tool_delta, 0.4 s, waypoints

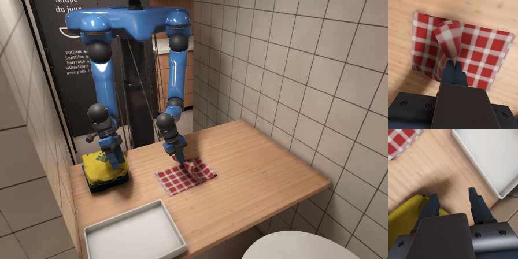R -310 653 799, 31 91 -29, -4 -29 -96, 56. L -52 722 906, 30 95 1, -81 26 -53, 4. Base. Camera 829, 1 52 86, 100 -1 0

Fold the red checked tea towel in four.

R500500500 L495544538498489502499 B500500500
